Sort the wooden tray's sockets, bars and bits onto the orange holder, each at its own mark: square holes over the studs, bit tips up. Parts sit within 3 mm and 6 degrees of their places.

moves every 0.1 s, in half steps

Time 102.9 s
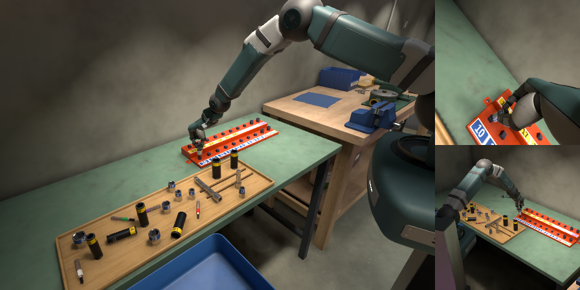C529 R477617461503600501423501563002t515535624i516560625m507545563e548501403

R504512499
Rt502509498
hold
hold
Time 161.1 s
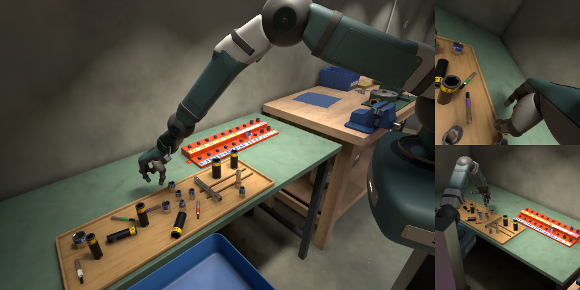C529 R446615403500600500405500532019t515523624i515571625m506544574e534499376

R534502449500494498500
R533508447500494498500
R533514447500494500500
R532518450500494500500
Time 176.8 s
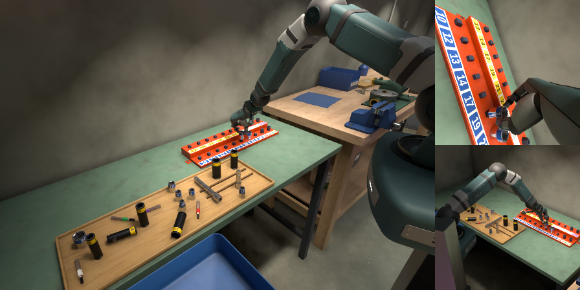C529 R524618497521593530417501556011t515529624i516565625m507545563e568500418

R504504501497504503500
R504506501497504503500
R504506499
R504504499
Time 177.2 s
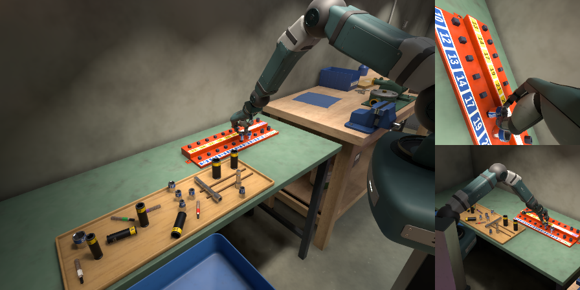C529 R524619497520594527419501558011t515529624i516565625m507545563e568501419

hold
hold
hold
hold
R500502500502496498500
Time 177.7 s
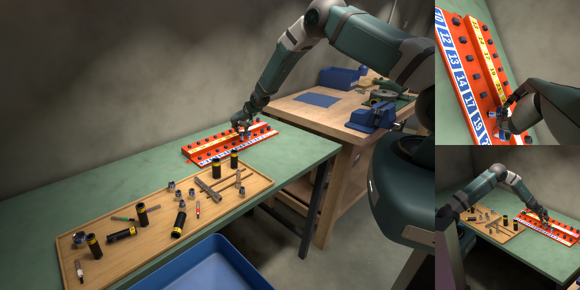C529 R524619497520594528419501558011t515529624i516565625m507545563e568501419

R500502498505492497500
R499502494507490496500
R500500492507492496500
R503498493
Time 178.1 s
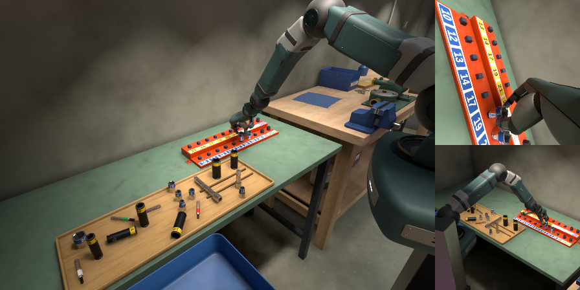C529 R523619497521592533415501553011t515529624i516565625m507545563e568501418

R506498499500500500500
R509498504495506503500
R510498508491514506500
R508498508488516509500
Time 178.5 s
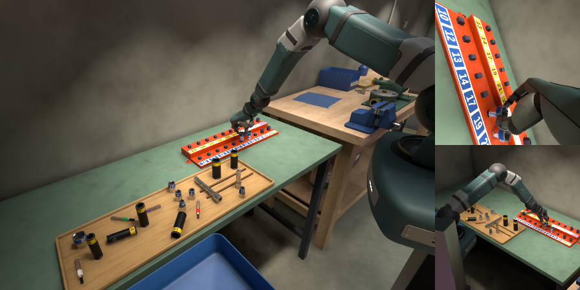C529 R524619497521593529418500557011t515529624i516565625m507545563e568501419

R506500507490516508500
R503500503493510506500
R502500500
R501500496503494497500
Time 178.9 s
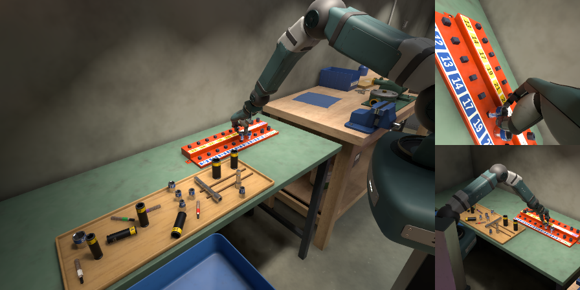C529 R524619498519596522422501563011t515529624i516565625m507545563e568501419

R501502494509486494500
R503502493
R503500495
hold
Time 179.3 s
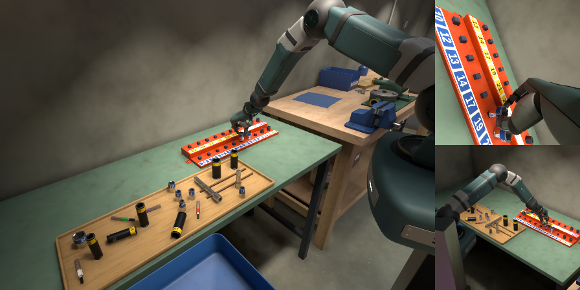C529 R524620497520594527419501558011t515529624i516565625m507545563e568501419

hold
hold
R504506499
R504512499
R504514499
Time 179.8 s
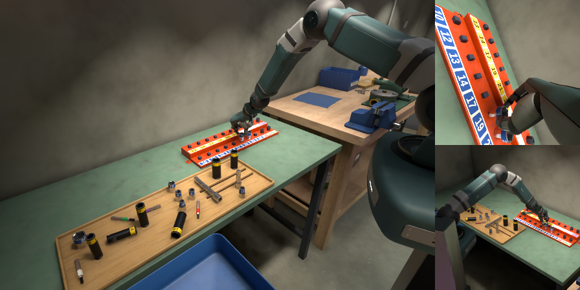C529 R524621497520594527419501558011t515529624i516565625m507545563e568502419

R503510497
R503506497
hold
hold
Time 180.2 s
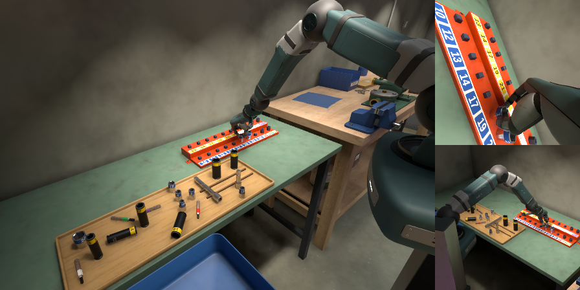C529 R524622497520594527419501558011t515529624i516565625m507545563e568503420

Rt501506499i500493498
Rt500502500i500497500
Rt500499500i500501500
Rt500497500i501503500
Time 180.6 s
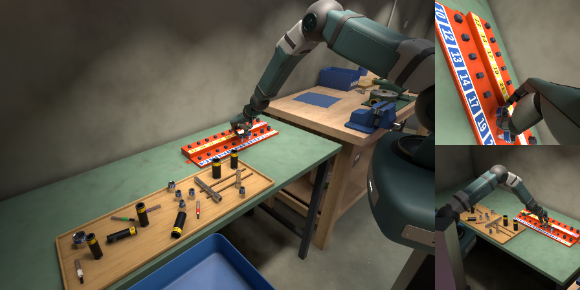C529 R524622497520594527419501558013t514528624i515566626m507545563e568503420

Rt501495500i501505500
Rt501494500i500506500m500499505
Rt501496500i500504500m500500506
Ri499501500m500500507
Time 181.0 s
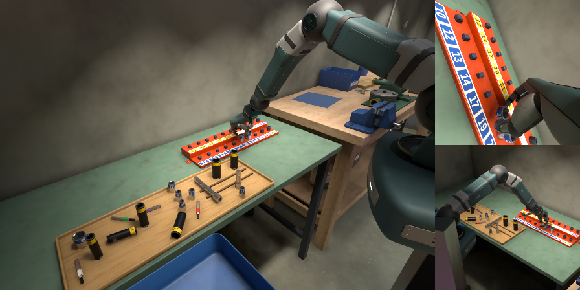C529 R524622497520594527419501558021t515522624i516572626m507544567e568503420

Rm500500506
Rm500499505
R504496499
R504480499
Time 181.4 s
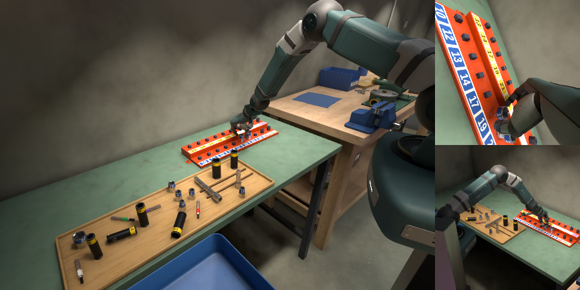C529 R524622497520594527419501558021t515521624i515572626m507543573e568503420

R502462498
R487452487500498502500
R470454474498498502500
R455466465495496503500
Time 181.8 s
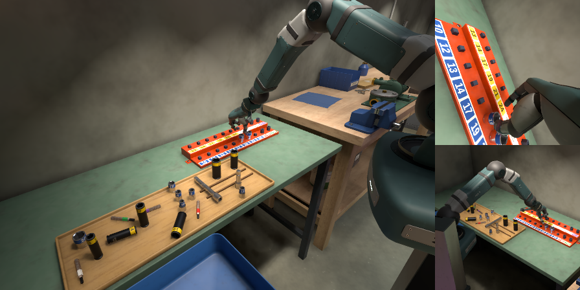C529 R520614495519594527418500558021t515521624i515572626m507543574e567496416

R448480460495496505500
R445490455495498505500
R442494453493498506500
R442496453493496506500
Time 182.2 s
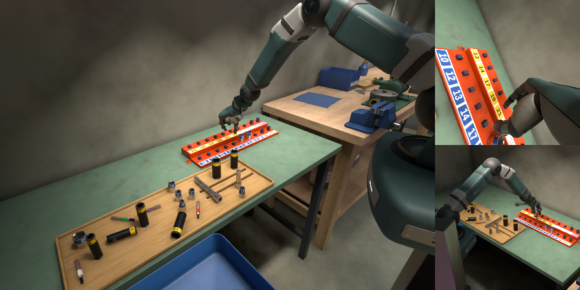C529 R509611486515596523417499556021t515521624i515572626m507543574e563494412

R440498452495496505500
R435500449493496506500
R428502442491496506500
R421502438491496506500
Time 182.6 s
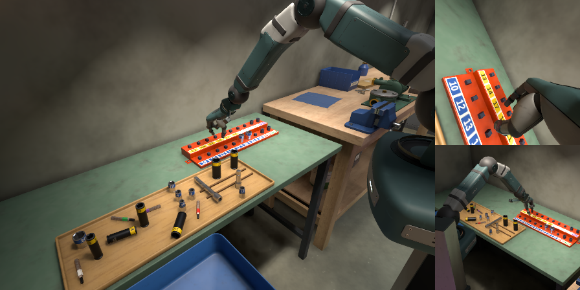C529 R494611475511598519415499553021t515521624i515572626m507543574e557495407

R416502435492496508500
R413502433492496508500
R415502433491496506500
R421502438491496504500
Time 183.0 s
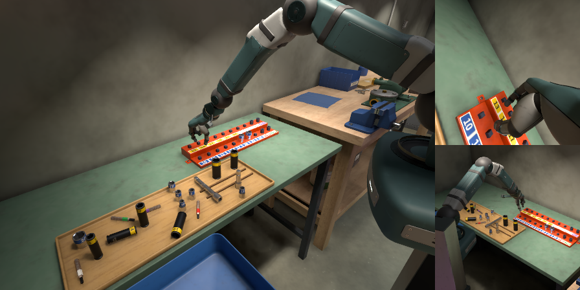C529 R476611462506599513414499551021t515521624i515572626m507543574e549498401

R426500443491498504500
R433502447493498506500
R440504450493498506500
R442504451493498504500
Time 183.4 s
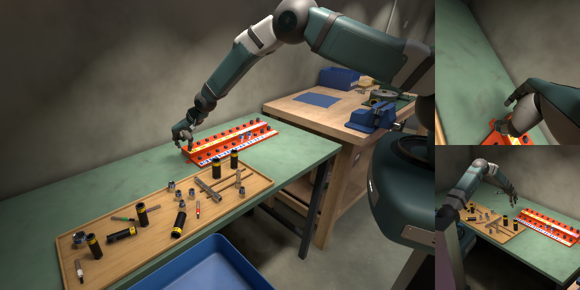C529 R462612451503600507413499550021t515521624i515572626m507543574e543502397

R442506453493498504500
R443510455495498503500
R447514456495498503500
R452520461495500503500
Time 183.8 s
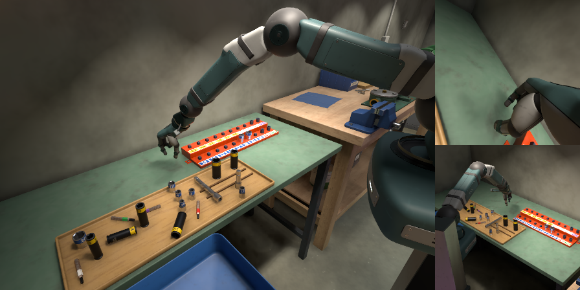C529 R450614442501600502413500549021t515521624i515572626m507543574e538508393

R462526468495500503500
R479526478
R492520490
R499510496
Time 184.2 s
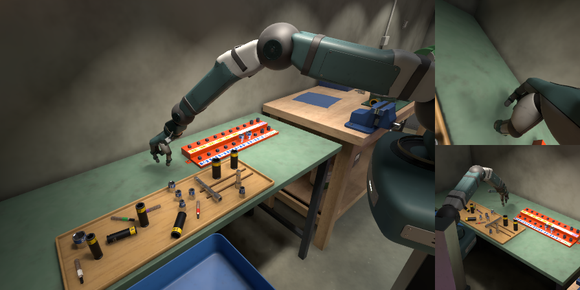C529 R444619437500600500413501549021t515521624i515572626m507543574e535515391

R502504498
hold
R502500498
hold
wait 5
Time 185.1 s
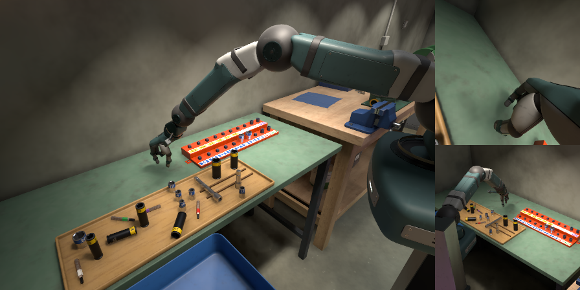C529 R444619437500600500413500549021t515521624i515572626m507543574e534515391

R504486491502496500500t500502500i500496499
R509476484506492499500t500507499i501492498m500501498
R513476475508486498500t500502500i500497500m499501500
R516486470509484496500i500503501m499500501
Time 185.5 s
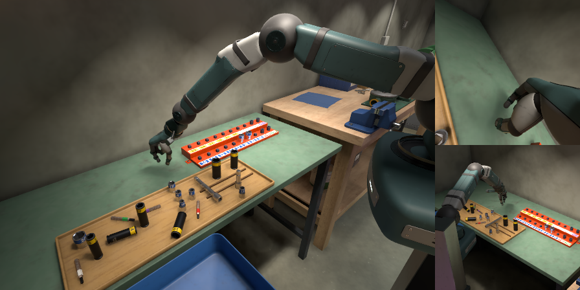C529 R445615434501600504409499542015t515525624i516567625m506544573e535510390

R515492468509482496500t500498501
R515496466512482497500m500500501
R515498466512482497500t500499500
R515500466510482498500
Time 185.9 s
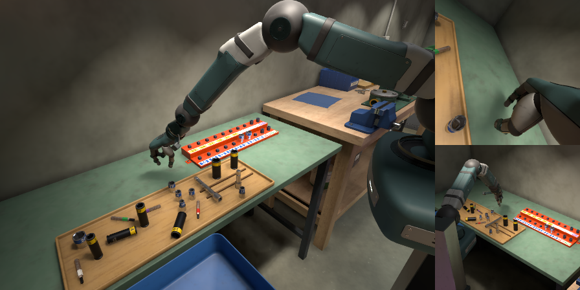C529 R448615428502599513404498529019t515523624i516571626m506543574e536504387

R515500466510482498500
R517502465512482497500
R517502465511482495500
R517504465511482495500
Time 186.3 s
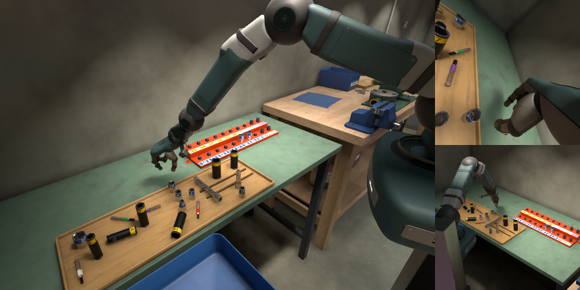C529 R452615421502598521401499516019t515523624i516571626m506543574e536500384

R515506466512482497500
R516508464512482497500
R516512464512482497500
R515516466512482497500
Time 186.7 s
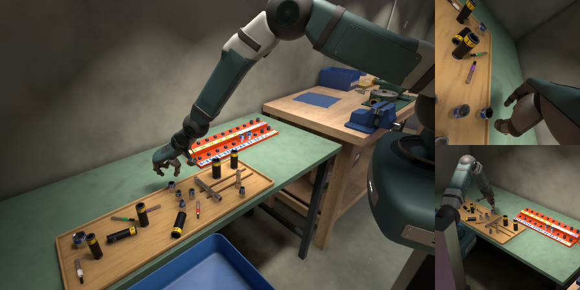C529 R455617415500596529400499503019t515523624i516571626m506543574e536498381

R514526472510484498500
R511534477508488498500
R507532486
R503524493
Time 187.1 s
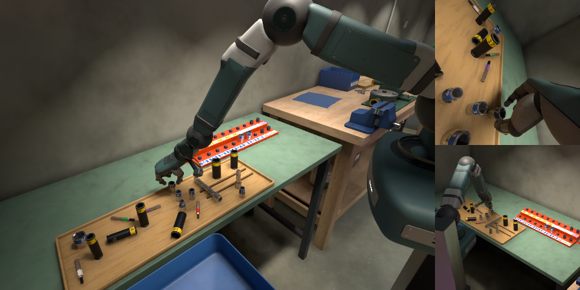C529 R456623411499594533400500495019t515523624i516571626m506543574e535500379

R502512498
hold
hold
Rt500505500i500494500
hold
